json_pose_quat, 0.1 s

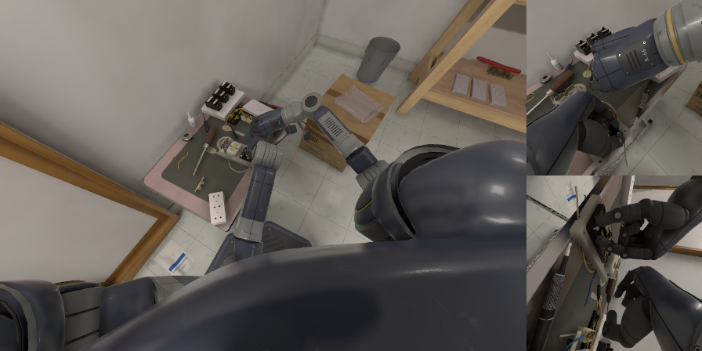R 562 -143 532, 72 36 -59, -45 89 0, 12, tips 17 27 107, 17 66 107, 7 43 74, -10 41 66, -22 39 59. L 440 -150 507, 7 -35 -93, -93 -35 6, 4, tips 15 -33 125, 16 -60 125, 6 -44 74, -10 -40 66, -22 -39 59. Camera 91 -21 1083, 42 -13 -90, -31 -95 0
{"right": {"position": [0.562, -0.143, 0.532], "rotation": [0.443, -0.207, 0.866, 0.105], "gripper": 0.012, "thumb": [0.017, 0.027, 0.107], "index": [0.017, 0.066, 0.107], "middle": [0.007, 0.043, 0.074], "ring": [-0.010, 0.041, 0.066], "little": [-0.022, 0.039, 0.059]}, "left": {"position": [0.440, -0.150, 0.507], "rotation": [0.128, 0.812, -0.554, 0.130], "gripper": 0.004, "thumb": [0.015, -0.033, 0.125], "index": [0.016, -0.060, 0.125], "middle": [0.006, -0.044, 0.074], "ring": [-0.010, -0.040, 0.066], "little": [-0.022, -0.039, 0.059]}}

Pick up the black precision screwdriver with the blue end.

{"right": {"position": [0.553, -0.156, 0.539], "rotation": [0.398, -0.159, 0.898, 0.095], "gripper": 0.014, "thumb": [0.017, 0.026, 0.106], "index": [0.017, 0.067, 0.107], "middle": [0.006, 0.043, 0.074], "little": [-0.021, 0.039, 0.060]}, "left": {"position": [0.440, -0.148, 0.520], "ring": [-0.010, -0.040, 0.065], "little": [-0.021, -0.039, 0.059]}}
